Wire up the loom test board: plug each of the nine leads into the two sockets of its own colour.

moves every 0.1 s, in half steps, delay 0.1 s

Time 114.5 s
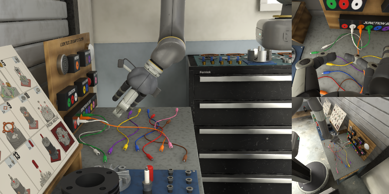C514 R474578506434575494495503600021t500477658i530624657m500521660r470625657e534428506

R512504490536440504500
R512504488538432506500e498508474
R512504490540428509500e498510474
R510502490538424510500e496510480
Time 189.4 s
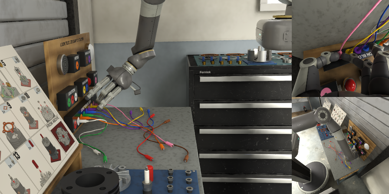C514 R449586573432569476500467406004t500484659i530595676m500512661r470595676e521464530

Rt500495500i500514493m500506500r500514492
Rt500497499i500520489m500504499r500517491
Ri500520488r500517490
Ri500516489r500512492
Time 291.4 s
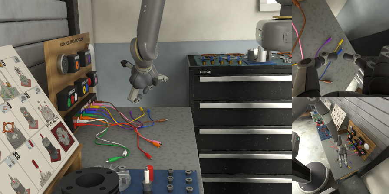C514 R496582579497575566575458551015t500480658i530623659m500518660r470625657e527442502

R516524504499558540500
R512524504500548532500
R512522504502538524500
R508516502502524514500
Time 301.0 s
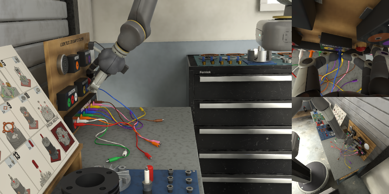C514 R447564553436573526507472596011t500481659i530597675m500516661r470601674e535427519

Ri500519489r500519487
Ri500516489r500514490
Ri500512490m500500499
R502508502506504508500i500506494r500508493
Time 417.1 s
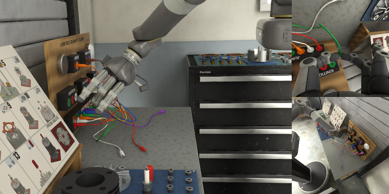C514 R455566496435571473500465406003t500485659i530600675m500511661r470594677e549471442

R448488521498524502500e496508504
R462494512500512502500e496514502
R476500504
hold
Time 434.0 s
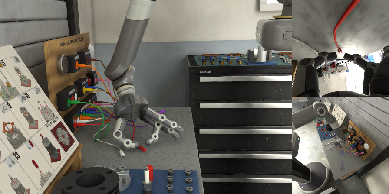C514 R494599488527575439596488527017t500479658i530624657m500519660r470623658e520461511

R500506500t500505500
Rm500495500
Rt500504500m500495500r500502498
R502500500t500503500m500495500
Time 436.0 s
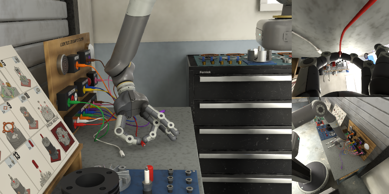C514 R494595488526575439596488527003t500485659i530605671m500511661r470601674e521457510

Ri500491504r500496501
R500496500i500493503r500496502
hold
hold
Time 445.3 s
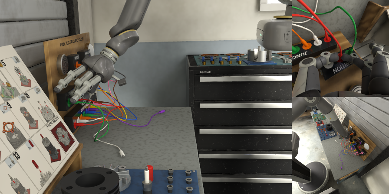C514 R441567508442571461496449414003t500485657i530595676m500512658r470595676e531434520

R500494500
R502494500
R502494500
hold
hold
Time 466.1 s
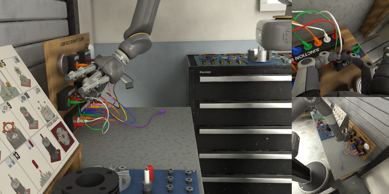C514 R444567516431565467495450413004t500482658i530623658m500510660r470622659e532433524

R500496500i500492506r500492506
R498494498i500494505r500493505
Rt500517489i500500501m500475481r500498501
Rt500506497i500506496m500492494r500507495
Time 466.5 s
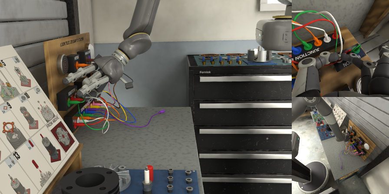C514 R444567516432565467495450413003t500483657i530615664m500510659r470613666e532432524

Rt500498500i500509493m500506500r500511491
Rt500497500m500509500
Rm500509500r500504496
Rt500498501i500503497m500507501r500505496
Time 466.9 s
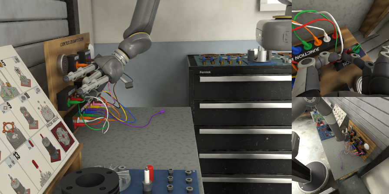C514 R444566516431565467495450413011t500481658i530622660m500515659r470620661e532432524

Ri500503497m500505501
Ri500503497
R502502500t500499500i500504496r500501499
R504506500t500505500i500503497m500498501
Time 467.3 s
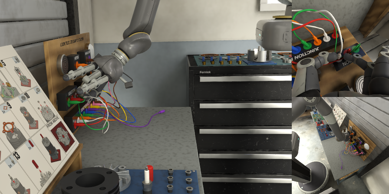C514 R444566516431565467495450413017t500479658i530622660m500520660r470625657e532432524

R504506500m500496501
R502504500t500505500
Rt500499500m500495500
Rm500494499
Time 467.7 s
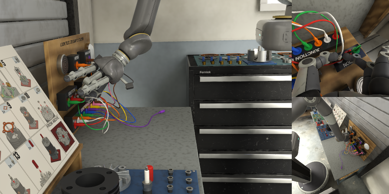C514 R445567516431565467495450413011t500483659i530621660m500517661r470625657e532433524

hold
Rm500495500
Rt500504498i500503497m500494497r500499501
Rt500514492i500500499m500481488r500495504
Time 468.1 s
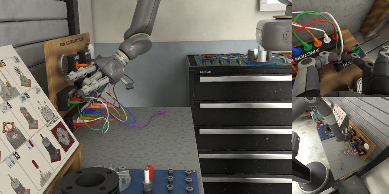C514 R445567516431565467495450413008t500481658i530621660m500512660r470625657e531433524

R498500500t500522486i500497503m500470476r500493506e498502494
R498498502498492490500t500524484i500494505m500467473r500493506e500498494
R500492504496484480500i500494505m500467474r500492506e502496496
R498492506498488482500t500522486i500493505m500467475r500492506
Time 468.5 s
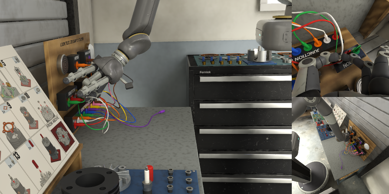C514 R445567516436568463496449414003t500484656i530616664m500511658r470618663e531433523

R494496504i500494504r500492506
R492496502i500496503r500492505
R488496502i500495503r500492505
R486496502
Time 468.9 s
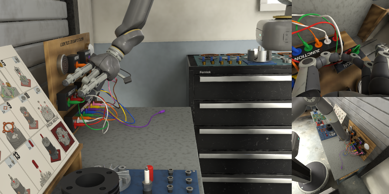C514 R445567516442571461496449414003t500485656i530610669m500511658r470608670e531433523

R482496502i500498501r500493504
R480496502i500497502r500494503
R476496502i500496502
R474496504i500496502r500496502
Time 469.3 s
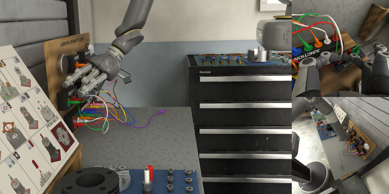C514 R444567516442571461496449414003t500485656i530605672m500511658r470601674e531433523

R472496504i500498501r500496502
R468496504i500498501
R466494504
R462494504
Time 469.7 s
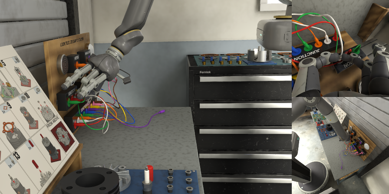C514 R443567517441571461496449414003t500485656i530602674m500511658r470597676e531434523

R474496500
Ri500498501r500499500
R476494500
R488494500502498498500
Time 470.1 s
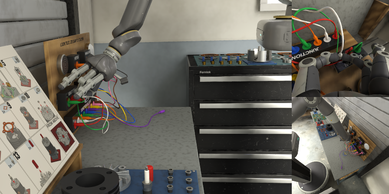C514 R442567517441570461496449414003t500485656i530600675m500511658r470595676e530435524

R502494500
R508496500
R512496498
R512498498t500522485i500499500m500466473r500499500
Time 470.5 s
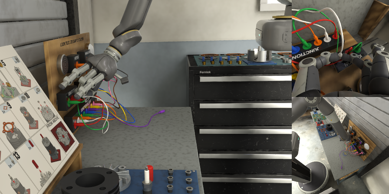C514 R442566517441570461497449414003t500485657i530599675m500511659r470595676e531433524

hold
hold
R504498498t500523484i500497501m500465472
R498498500
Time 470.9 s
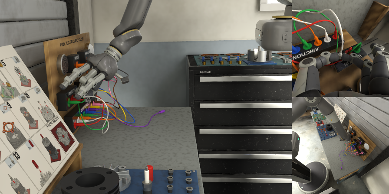C514 R442566517441571460497449414003t500485657i530598675m500511660r470594676e531433524

R492498500
R488498500
R488498500
hold
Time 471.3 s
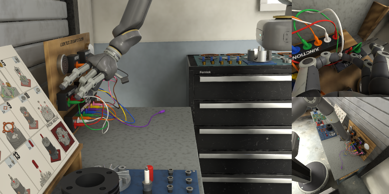C514 R442567517442571460497449414003t500485657i530595676m500511659r470594676e531434524

hold
R492496498
R494496498t500522485m500466473r500501500
Rt500517490i500507496m500474482r500508496
Rt500505497i500517491m500491494r500520489
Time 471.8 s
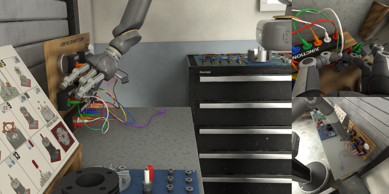C514 R442567517441571460497449414003t500485657i530595676m500511659r470595676e531434524

Rt500496500i500522487m500505500r500523486
Rt500495501i500520487m500507501r500520487
R494498498t500495501i500514489m500507501r500513490
Ri500509492m500507501r500508493
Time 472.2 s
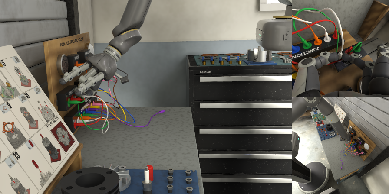C514 R442566517441571460497449414010t500481657i530618663m500514659r470619662e531434524

hold
R500500496500500500500t500498500m500506501
R506500494500504506500m500505502
R510502494500510512500t500505500m500499502
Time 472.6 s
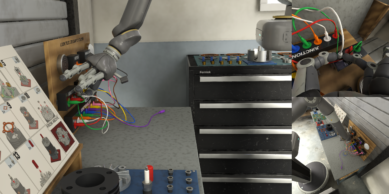C514 R442566517440570461497449414016t500479658i530624657m500518659r470624657e531434524

R512504494498510514500m500497501
R508504496498510512500m500496500
R504502500t500499500m500495500
Rm500495500
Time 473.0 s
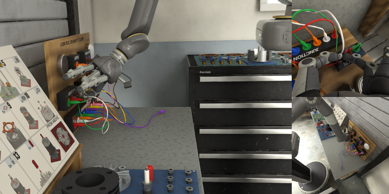C514 R443566516431563465495447415010t500483658i530625657m500516660r470624657e531434524

Rm500495500
Rt500501499m500499499
Rt500510495i500497503m500486492r500498502
Rt500519489i500495505m500474482r500495504
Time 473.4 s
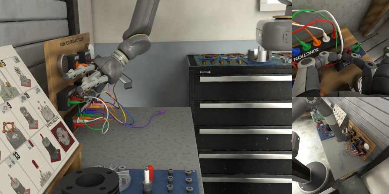C514 R444566516431563465495447415009t500481658i530625657m500513660r470624657e531434524

Rt500524484i500493506m500467473r500493506
R496498502500496498500t500523485i500492506m500467474r500492506
R490498502500492496500i500492506r500492506
R486496502i500492506r500492506
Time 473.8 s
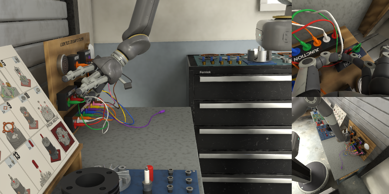C514 R443567516433564463496447415003t500484657i530616664m500511659r470617663e531434525

R480496502i500492505m500467475r500492505
R476496502i500492505r500492505
R472496504i500492505r500492505
R468494504i500492505r500493504
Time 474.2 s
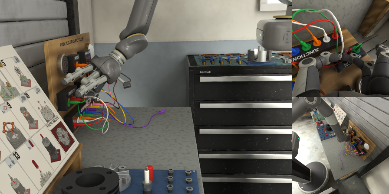C514 R443567517434565462497447415003t500485656i530607670m500511658r470608669e530435525

R466494504i500492505r500493504
R462492504i500493504r500493504
R458492503
Rt500521488r500494503
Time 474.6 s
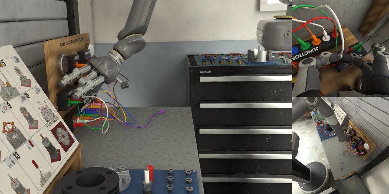C514 R441567517434565462497447415003t500485655i530599675m500512658r470599674e530436525

R472492502
R486492502
R500492500
R506494500
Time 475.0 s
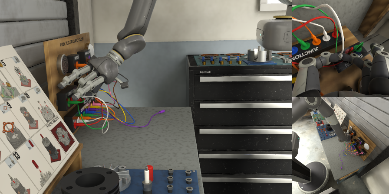C514 R441567517434565463497447415003t500485656i530597676m500511659r470595676e530435525

R510496500
hold
hold
hold
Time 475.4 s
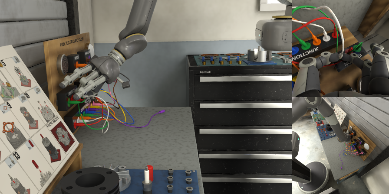C514 R442567517434565462497447415003t500485656i530597676m500511659r470595676e531435525

R498498500
R492498502
R488496502
R486496502
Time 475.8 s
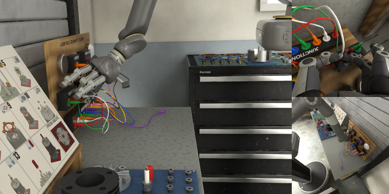C514 R442567517434565462497447415003t500485656i530597676m500512659r470595676e531435525

hold
hold
R496496500t500515491i500507496m500474482r500508497
R502496500t500504498i500519488m500491494r500517491
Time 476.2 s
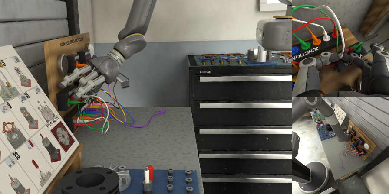C514 R441567517434565462497447415003t500485656i530598675m500512659r470596675e531435525

R504498500t500496501i500520487m500505500r500522487
R502498500t500495502i500516489m500507501r500517489
Rt500495502i500513490m500507501r500514489
R504498498t500495501m500506501r500509492
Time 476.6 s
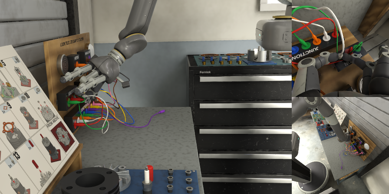C514 R442566517433564462497447415011t500481658i530619661m500516659r470620662e531434526

R508494500t500496501m500505501
R514486504m500505501r500503497
R526476510t500500501
R540468517500504498500t500501500m500501501
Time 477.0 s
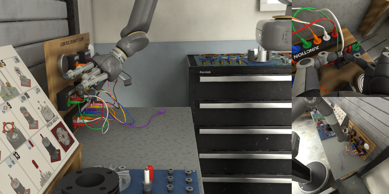C514 R445563518433565462497447415020t500478658i530625657m500521660r470619662e533431526

R560474525504518498500m500498500r500503497e528454482
R576486531506532500500r500506494e528454466
R582496531508540500500e525462458
R582504533508544498500e517472438
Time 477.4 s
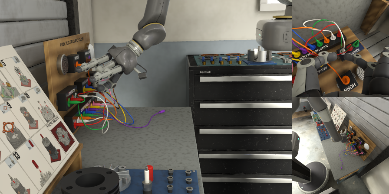C514 R460560524428566479479451416017t500479658i530625657m500519660r470618662e539421520

R580508533508548496500e513482426
R578506533510552494500e515486422
R578506533510554494500
R578506533510558494500
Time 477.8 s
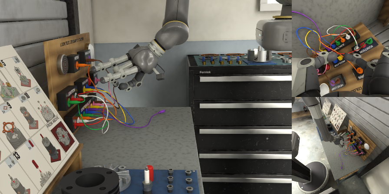C514 R478561532428569511447456427017t500479658i530625657m500519660r470619662e542418505

R576506533510560492500
R572506531510560490500
R572506533508562490500
R568508535506562492500
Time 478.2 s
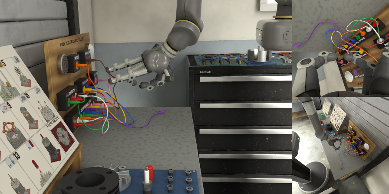C514 R495562541446572544418464456017t500479658i530625657m500519660r470619662e547418485

R562512537504558494500
R549514539504554496500
R543516543504550498500
R535516538502544500500e503564422
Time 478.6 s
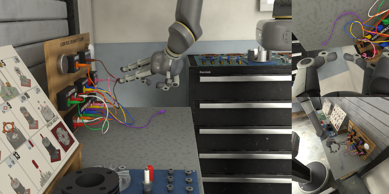C514 R507565550470572563406467492017t500479658i530625657m500519660r470619662e549427467

R524514534500534500500e497552452
R514514532500528500500e480526502
R514516534502528500500e463502552
R516518538502530500500r500503497e455488581
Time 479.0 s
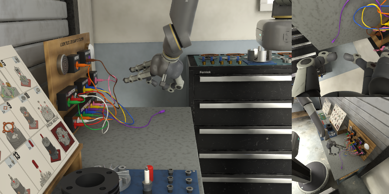C514 R512568557485571568407467515017t500479658i530625657m500519660r470619662e545433466

R515522552500538500500e449494599
R513528564500546498500r500503497e443508611
R507534570498546496500r500503497
R503534570496542496500
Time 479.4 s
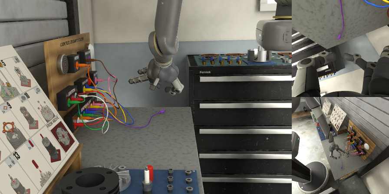C514 R515574570509571570416468543017t500479658i530625657m500519660r470617664e533434490

R501532566492536490500r500505496
R497528558488530484500
R495524552486524484500
R495520542486518486500r500505496e493524606
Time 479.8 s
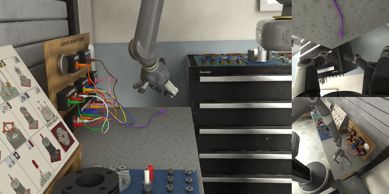C514 R515581583532574559426480564017t500479658i530625657m500519660r470620661e527440517

R498516532488512488500r500504496e499520588
R498510524494508494500e501514556
R500506516r500504496e502508528
R500502506r500503497e502502510
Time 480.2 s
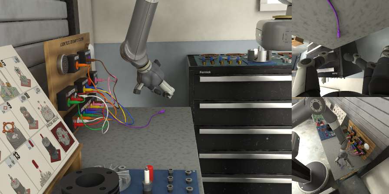C514 R515583589540575553430488570017t500479658i530625657m500519660r470621661e527444531

hold
hold
R500508500r500503497
R500520498500498500500e496514512
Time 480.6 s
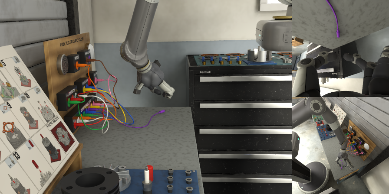C514 R515584589540575553430488570017t500479658i530625657m500519660r470620661e527444531

R496536494500496500500r500503497e494524518
R492546494500496500500r500503497e488536510
R492546492500496502500r500503497
R492542492500496502500r500506494
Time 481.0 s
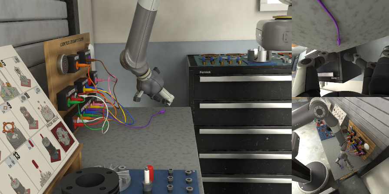C514 R514593588538575554428488568017t500479658i530625657m500519660r470618663e525451533

R498536494
R498528498500498500500
R498518500
R500510498t500504500m500495500
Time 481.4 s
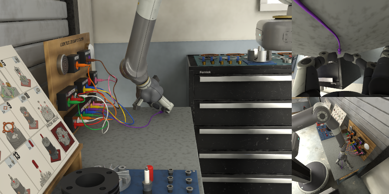C514 R513599587538575555427488567017t500479658i530625657m500519660r470619662e523457533

R500506500t500505500
R500504500m500495500
Rt500504500m500495500
Rt500504500m500495500
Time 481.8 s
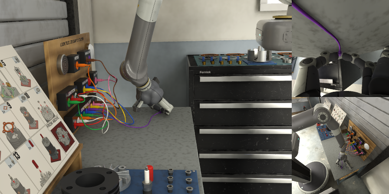C514 R513600587538575555427488567007t500484658i530625657m500514660r470619662e523458533

R500502500m500495500
R500506500t500504499m500494499
Rt500504497i500499501m500492496r500505495
Rt500512491i500496503m500479485r500502498
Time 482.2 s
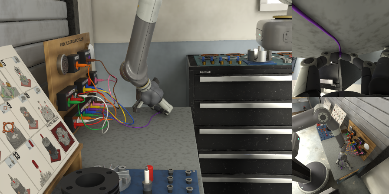C514 R513601587538575555427488567003t500485659i530625657m500512662r470619662e523458533

R500500500t500520485i500493506m500468473r500499501
R500496500t500522483i500492507m500465469r500495504
R500490500t500524483i500492506m500463469r500494504
R500482500i500492506r500494504
